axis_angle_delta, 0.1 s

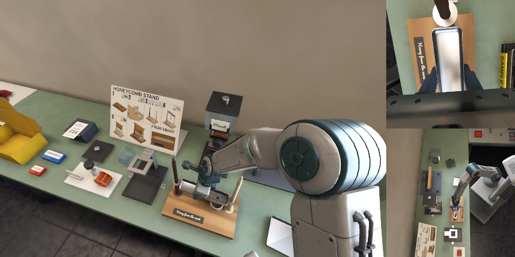R 142 486 903, -17 18 -97, 74 67 -1, 46. Base. Head 60 47. Camera -36 219 1617, 35 59 -73, 86 -51 0

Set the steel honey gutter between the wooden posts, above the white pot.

position: 0.0 0.0 0.0; rotation: 0.51 0.86 -0.04 0.1; gripper: 6.6
base: 0.0 0.0 0.0
head: -0.1 0.0
